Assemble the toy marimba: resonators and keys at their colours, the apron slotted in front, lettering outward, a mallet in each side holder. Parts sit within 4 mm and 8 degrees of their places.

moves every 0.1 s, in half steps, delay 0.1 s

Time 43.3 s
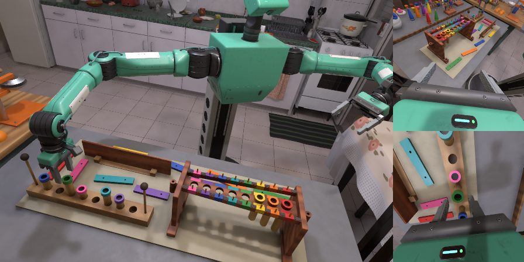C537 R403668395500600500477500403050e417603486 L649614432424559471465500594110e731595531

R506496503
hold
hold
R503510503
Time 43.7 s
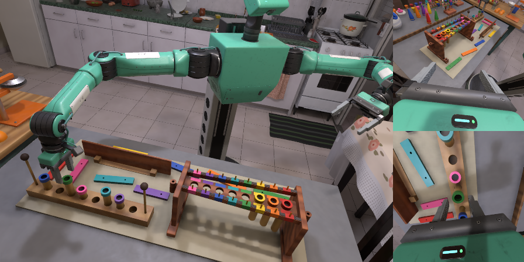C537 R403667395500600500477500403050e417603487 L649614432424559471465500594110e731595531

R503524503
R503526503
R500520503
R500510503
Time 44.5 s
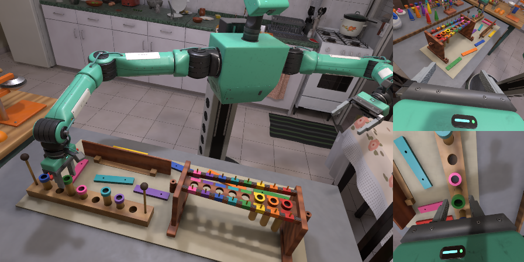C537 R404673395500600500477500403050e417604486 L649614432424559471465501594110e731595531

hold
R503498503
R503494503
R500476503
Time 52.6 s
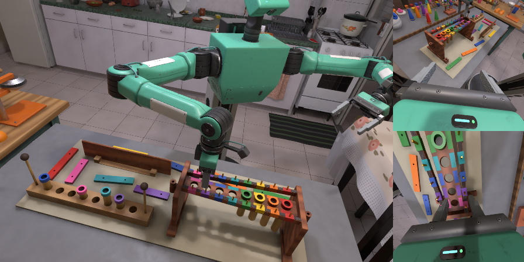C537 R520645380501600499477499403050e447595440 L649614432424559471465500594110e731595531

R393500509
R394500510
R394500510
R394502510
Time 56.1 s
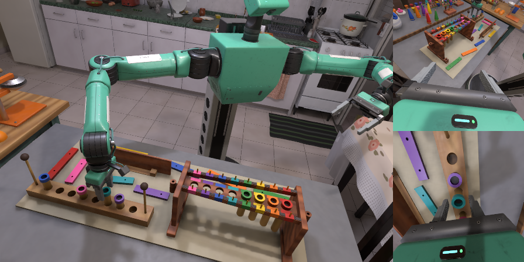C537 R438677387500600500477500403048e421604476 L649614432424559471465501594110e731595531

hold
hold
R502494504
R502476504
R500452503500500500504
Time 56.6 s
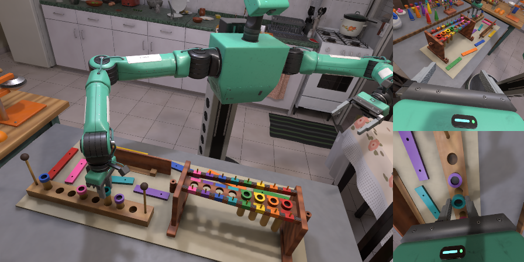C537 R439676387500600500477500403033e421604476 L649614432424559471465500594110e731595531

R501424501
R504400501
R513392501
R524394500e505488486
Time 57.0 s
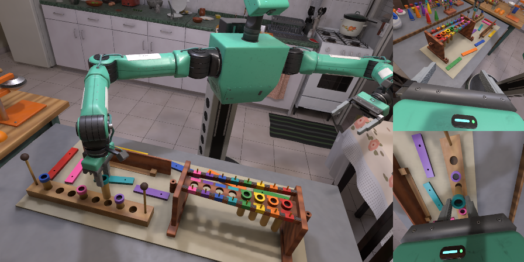C537 R439658387500600500477500403033e420603478 L649614432424559471465501594110e731595531

R540398501e510482477 Le499496499
R552406498
R568418499
R581430497
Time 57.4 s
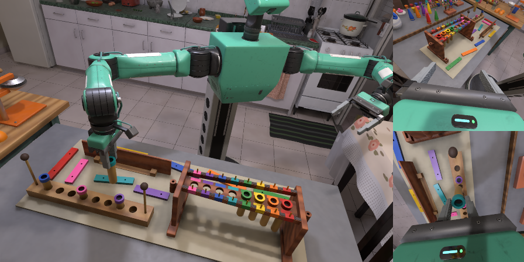C537 R449637386500600500477500403033e422600474 L649614432424559471465500594110e731595531

R589442496e526480453
R598454496e530478449
R602464497e531480450
R605474497e534478450
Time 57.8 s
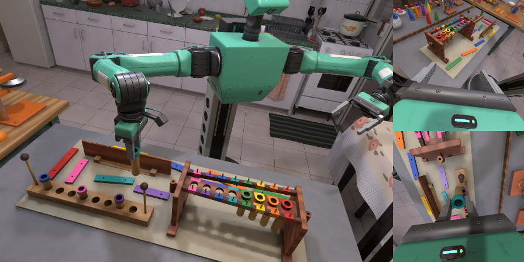C537 R469626385500600500478500403033e427596465 L649614432424559471465500594110e731595531

R607484497e539482444
R607490497e543486442
R607494497e546482445
R607494497
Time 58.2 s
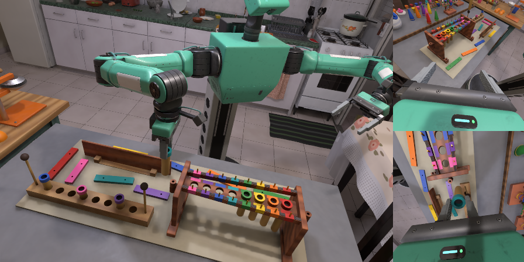C537 R490623383500600501477501403033e435592453 L649614432424559471465501594110e731595531

R607494497
R606498495
R606502495
R606508495
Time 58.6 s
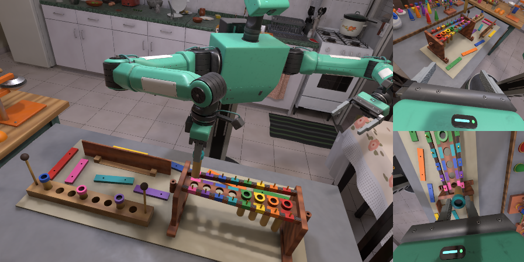C537 R517622382500600501477501403033e446589441 L649614432424559471465501594110e731595531

R606516495
R600526496e572494452
R585540498
R565550499
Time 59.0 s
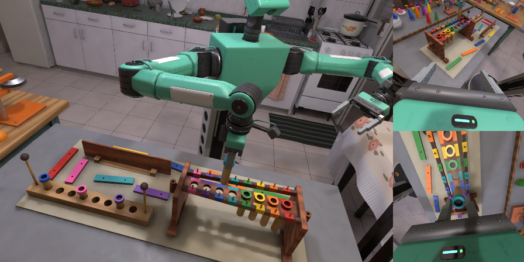C537 R540627380500600501478501403033e461587430 L649614432424559471465500594110e731595531

R535546499
R510534501
R500516503
hold
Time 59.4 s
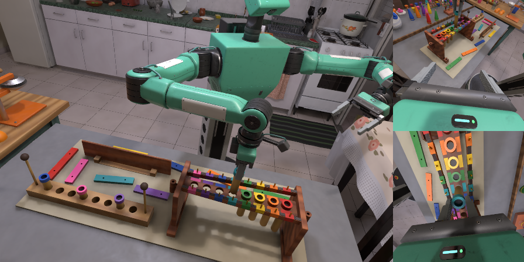C537 R547636380500600501477501403033e467591427 L649614432424559471465500594110e731595531

hold
hold
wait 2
R496500502
R495500503
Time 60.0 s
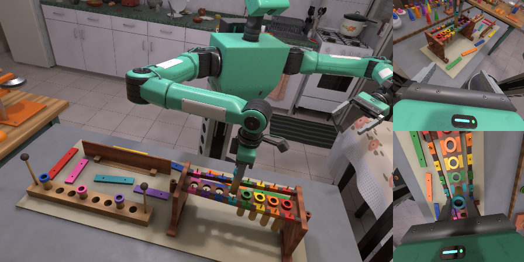C537 R547636380500600500477501403033e467591427 L649614432424559471465500594110e731595531

hold
hold
hold
R499504501
R501516501499500499500
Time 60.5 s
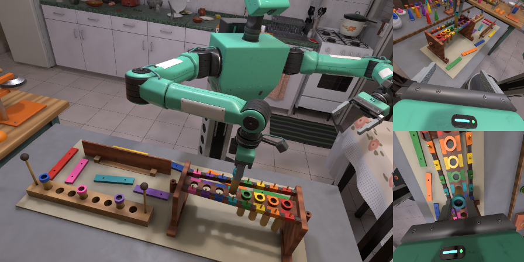C537 R546637380500600500477501403033e467591427 L649614432424559471465500594110e731595531

R500538503
R499560501
R499574501
R499578501
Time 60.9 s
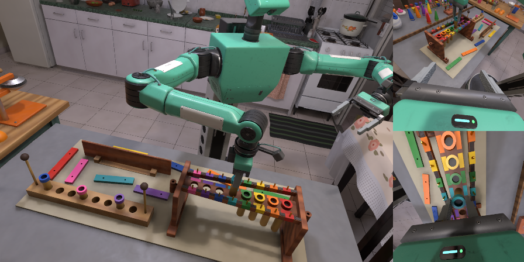C537 R547647380501600500478500403033e466595427 L649614432424559471465500594110e731595531

R499562501
R497538503e505508497
R499516501e505502497
hold
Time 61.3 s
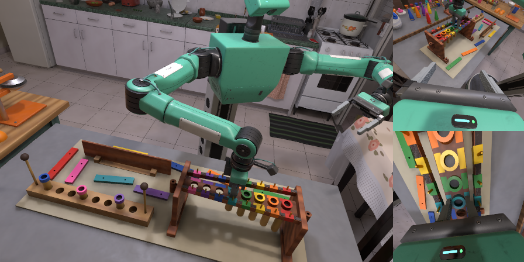C537 R546659380500600500477500403033e466600426 L649614432424559471465500594110e731595531

R500498503
hold
R499498501500500500510
R499498501500500500505
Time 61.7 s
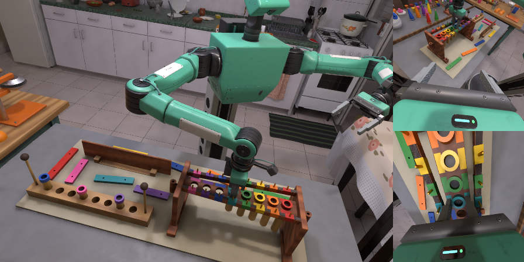C537 R547659380501600500477500403033e466600426 L649614432424559471465500594110e731595531

hold
hold
R499494501
R499478501
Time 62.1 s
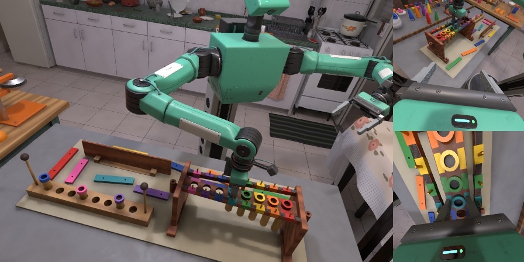C537 R547659380501600500477500403038e466600426 L649614432424559471465500594110e731595531

R495458503
R480444504
R462440506499500501500
R433452509500500503500
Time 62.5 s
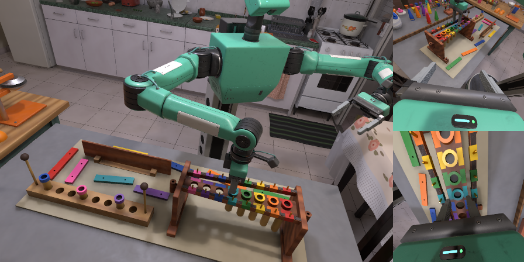C537 R544650380501600500477500403038e465597427 L649614432424558471465500594110e731595531

R407466514500500503512
R393480515501502501500
R390488515501500501500
R393496515502500504500e439500553
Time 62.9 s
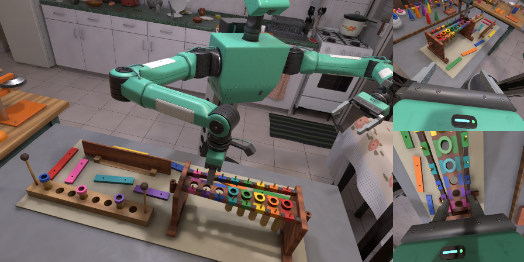C537 R523644383499600500477500403050e451595436 L649614432424559471465501594110e731595531

R393500515e442500556
R393502515500500503500
R393504515500500503500
R393506515502500504500
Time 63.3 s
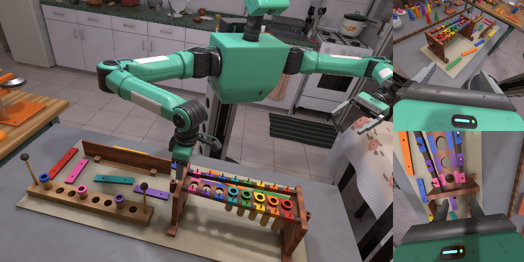C537 R500644386497600500477500403050e437596450 L649614432424559471465500594110e731595531

R392508513
R393510515500500503500
R393510515500500503500
R395510516502500504500
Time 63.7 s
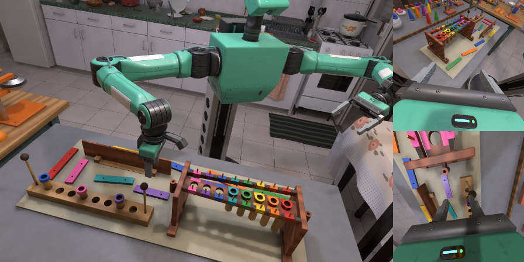C537 R476646388495600501477500403050e427599463 L649614432424559471465500594110e731595531

R395512516
R393512515500500503500
R393512515499500504500
R396512514
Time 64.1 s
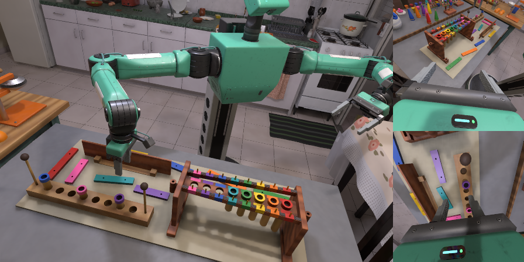C537 R452649392493600502477500403050e421601475 L649614432424559471465500594110e731595531

R396512514500500503500
R396514514502500504500
R395516513
R395516513500500503500
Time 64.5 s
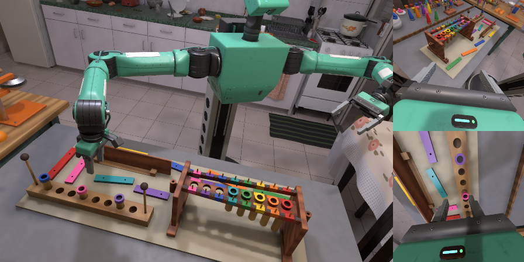C537 R431653394491600502477500403050e418602484 L649614432424559471465501594110e731595531

R396518514
R397522516499502504500e498506511
R397524516e497506506
R399528514500500503500e501504499
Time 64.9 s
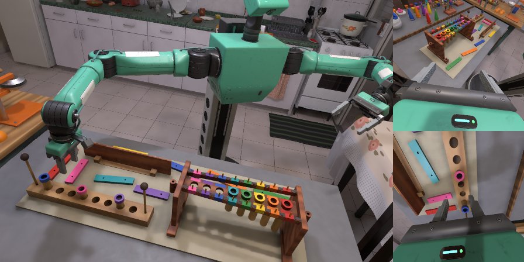C537 R405658397489599502477500403050e417603488 L649614432424559471465501594110e731595531

R403534513500500503500
R414544512500500503500
R428548511500500503500
R456542507
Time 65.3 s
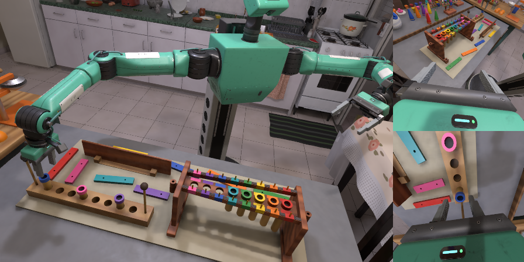C537 R384667400488599503477500403050e417603487 L649614432424559471465501594110e731596531

R483530504
R497514503500500503500
hold
hold
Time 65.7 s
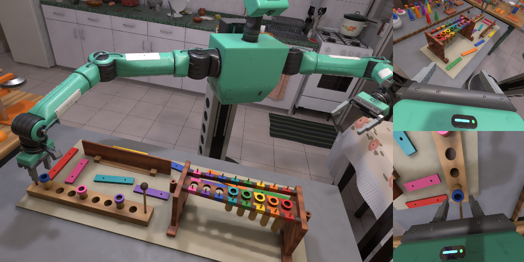C537 R379673400487599503476500403050e417604485 L649614432424559471465500594110e731596531

R500496503
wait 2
R503496503
R506496503
hold
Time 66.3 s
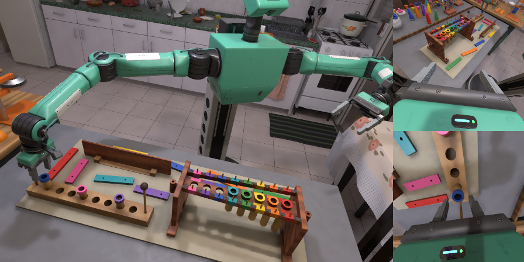C537 R380673400487599503477500403050e417604485 L649614432424559471465500594110e731596531

hold
hold
R500512503500498500500
R502524504
R503526503
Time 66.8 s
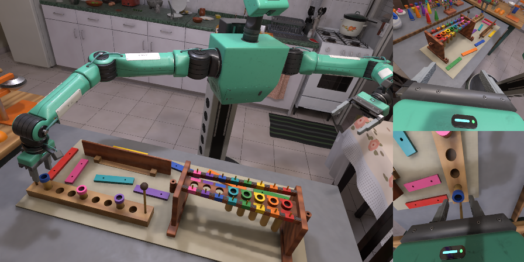C537 R380674401487599503477500403050e418604485 L649614432424559471465501594110e731596531

R501520501497500500500
R500510503
hold
hold
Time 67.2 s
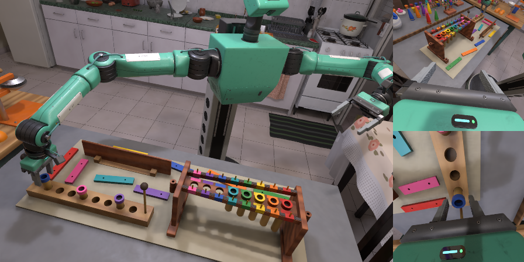C537 R380679401486599502477499403050e418604485 L649614432424559471465500594110e731596531

R501496501500500500476
hold
hold
hold
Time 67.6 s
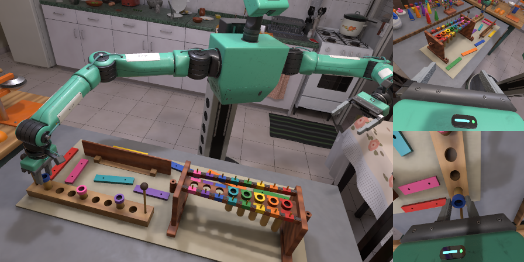C537 R380679401487599502477499403033e418604485 L649614432424559471465500594110e731596531

R501494501
R501476501
R503452503500500500504
R506426503
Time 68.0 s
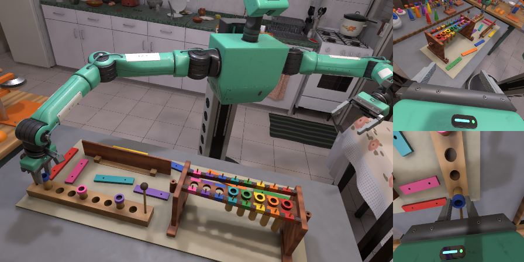C537 R380677400487599502477499403033e418604485 L649614432424559471465500594110e731596531

R516410501
R542410498
R568420496
R583432494
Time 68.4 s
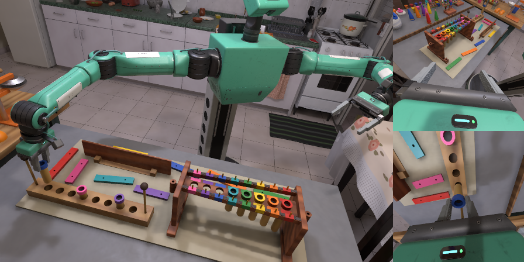C537 R384660400487599502477499403033e417603488 L649614432424559471465501594110e731596531

R593442492
R599452492
R602458491
R604462491
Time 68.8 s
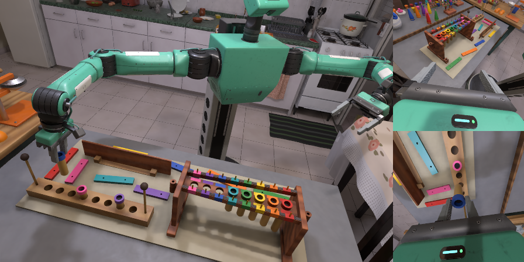C537 R404647398486599502477499403033e417602489 L649614432424559471465500594110e731596531

R604464491
R606468490
R606470490500500500500
R606472490
